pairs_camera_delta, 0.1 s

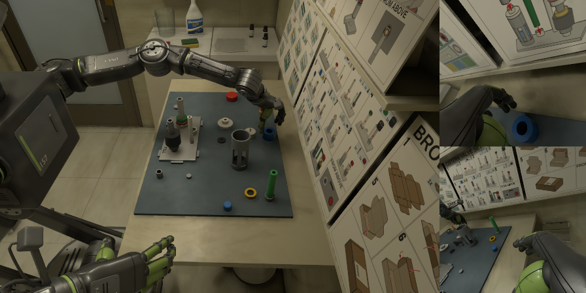R -153 181 538, 1 -12 99, 100 2 -1, 96, tips 15 -12 123, 21 106 124, 4 106 125, -13 107 122, -28 104 102. L 175 -73 992, 0 74 67, -79 41 -45, 64, tips 15 -7 125, 24 -86 126, 6 -86 125, -10 -40 66, -22 -39 59. Base. Camera 674, 0 -74 -67

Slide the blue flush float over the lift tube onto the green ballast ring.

R: position x=+0 y=+0 z=+0 thumb thumb_x=+0 thumb_y=+0 thumb_z=+0 | L: position x=+0 y=+5 z=+4 rotation rx=+0.0 ry=+0.0 rz=+0.1 grip=-8 thumb thumb_x=+0 thumb_y=-5 thumb_z=+0 index index_x=+0 index_y=+4 index_z=+0 middle middle_x=+0 middle_y=+5 middle_z=+0 ring ring_x=+0 ring_y=+0 ring_z=+0 little little_x=+1 little_y=+0 little_z=+0 | base forward=+0 left=+0 turn_left=+0.0
